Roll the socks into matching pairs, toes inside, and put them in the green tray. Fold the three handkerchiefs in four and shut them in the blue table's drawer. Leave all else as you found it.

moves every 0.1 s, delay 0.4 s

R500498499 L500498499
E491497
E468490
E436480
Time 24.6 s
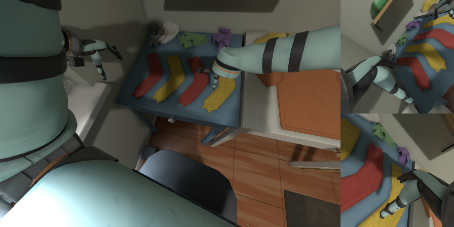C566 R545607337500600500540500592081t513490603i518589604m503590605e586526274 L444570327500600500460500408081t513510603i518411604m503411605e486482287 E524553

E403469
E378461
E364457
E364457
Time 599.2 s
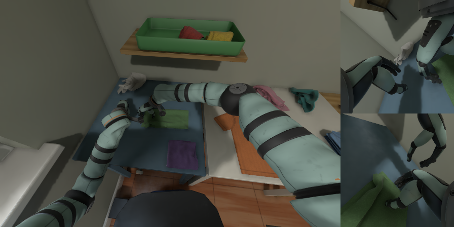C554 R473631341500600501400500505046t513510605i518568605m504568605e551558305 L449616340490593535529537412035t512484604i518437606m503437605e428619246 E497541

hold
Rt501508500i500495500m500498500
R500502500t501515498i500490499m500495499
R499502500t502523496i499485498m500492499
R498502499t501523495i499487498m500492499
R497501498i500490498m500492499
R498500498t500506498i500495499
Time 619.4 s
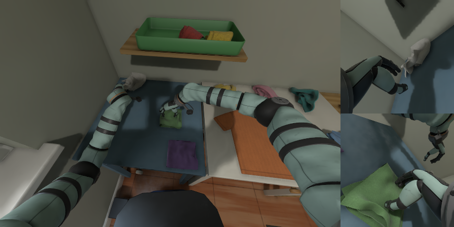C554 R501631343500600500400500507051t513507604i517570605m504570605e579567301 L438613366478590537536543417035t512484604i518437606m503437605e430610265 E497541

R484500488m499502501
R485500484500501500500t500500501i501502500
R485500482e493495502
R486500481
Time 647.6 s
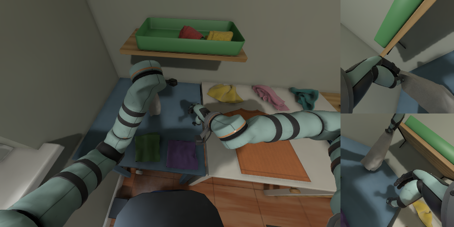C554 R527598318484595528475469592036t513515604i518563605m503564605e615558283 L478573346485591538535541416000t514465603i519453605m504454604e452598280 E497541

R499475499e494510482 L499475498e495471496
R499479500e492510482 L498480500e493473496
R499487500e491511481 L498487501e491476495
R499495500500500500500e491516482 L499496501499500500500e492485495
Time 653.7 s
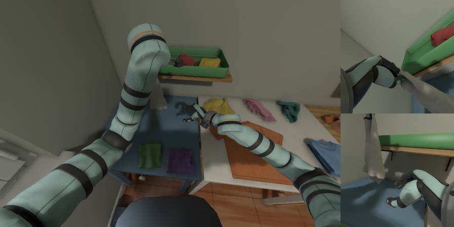C549 R520602337428568516496473596036t513515604i518563605m503564605e611598266 L483551353487590542528545415000t514465603i519453605m504454604e460584293 E497541

R494500507496500516500 L500487499501500500500
R494501506497501516500 L500487498502500500500
R494501506497501516500 L500488498
R494500507497500516500 L499488499501500500500
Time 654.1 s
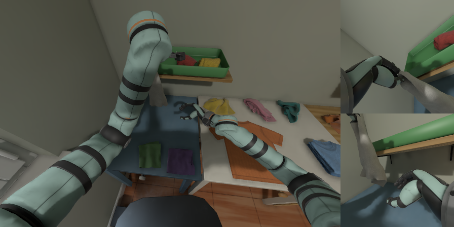C549 R517602340414549513503478598036t513515604i518563605m503564605e608602264 L483546354486589544528546416000t514465603i519453605m504454604e460579295 E497541

R493500507497500516500 L500487499
R493501507496501517500 L500486499501500501500
R493501507496501518500 L500486498502500501500
R493500507496500517500 L500487498
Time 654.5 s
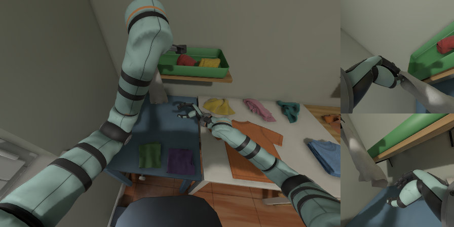C549 R514603344404524511508486599036t513515604i518563605m503564605e604605264 L484541354486588545528548416000t514465603i519453605m504454604e461575297 E497541

R493500506496500515500 L500488499501500500500
R495500504498501511500 L499490499501500500500
R496500502499501508500 L499493499
R497499500
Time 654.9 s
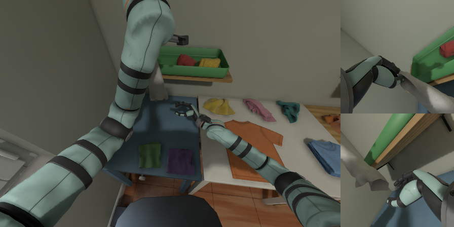C549 R512603347401502511511493599036t513515604i518563605m503564605e601606265 L484536354485587547527549417000t514465603i519453605m504454604e463572297 E497541

hold
R499498499 L499498498
hold
hold
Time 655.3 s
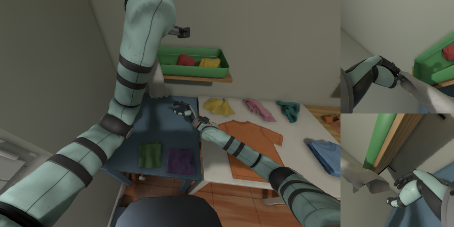C549 R510603350402483511512500599036t513515604i518563605m503564605e599606269 L484532354485587547527550418000t514465603i519453605m504454604e464569298 E497541

hold
hold
hold
L498499498500502500500
L498499497500505500500
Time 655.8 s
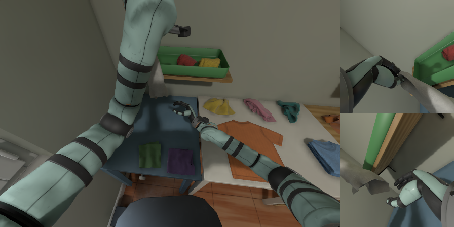C549 R510603350402483512512500599036t513515604i518563605m503564605e598606269 L484532354485587547527550418000t514465603i519453605m504454604e464569298 E497541

L497498497500507500500e488502503
L497498496500510500500
L496499496500512500500
L496498496500513500500
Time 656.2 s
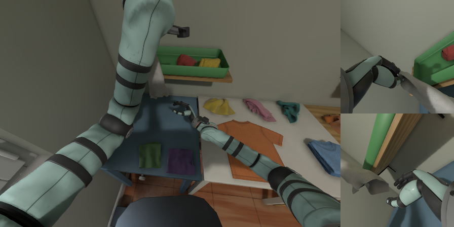C549 R510603350402483512512500599036t513515604i518563605m503564605e598606269 L484532354486587548524550417000t514465603i519453605m504454604e463570298 E497541

L496498496500513500500
L497498496500513499500e480501502
L497499496500512499500e475498503
L497499496499511500500e473497504
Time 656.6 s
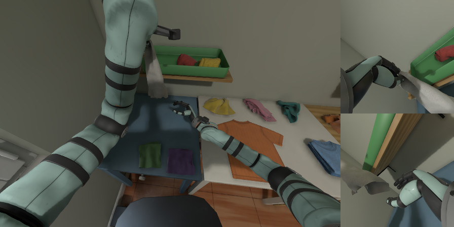C549 R510603350402483512512500599036t513515604i518563605m503564605e599606268 L483532353494587550509550414000t514465603i519453605m504454604e458571299 E497541

L496499496499510500500e474496503
L497498496500510500500e479498501
L498498496500511500500
L497498497499511499500
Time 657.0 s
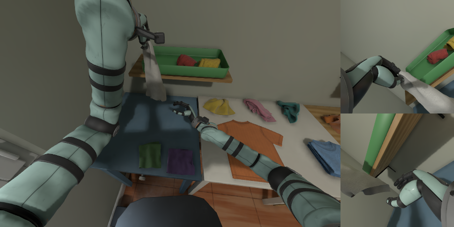C549 R510603350402483512512499599036t513515604i518563605m503564605e599606269 L483532352503587550493550413000t514465603i519453605m504454604e448571300 E497541

L497498497500510499500
L497499497500510500500
L497499496500511500500
L497498496500512500500
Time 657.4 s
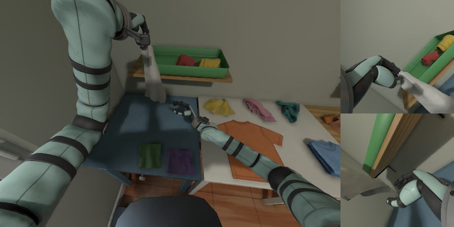C549 R510603350402483512512499599036t513515604i518563605m503564605e599606269 L482532351512587548480549415000t514465603i519453605m504454604e442571300 E497541

L497498496500513500500
L497499496499513500500
L497499496499513500500
L498498497500511500500
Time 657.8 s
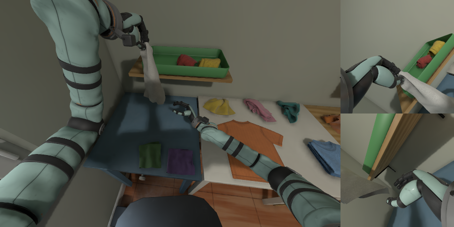C549 R510603350402483512512500599036t513515604i518563605m503564605e599606269 L482532350519587545466549420000t514465603i519453605m504454604e438572300 E497541

L498498497500508500500
L498498498500506500500
hold
hold
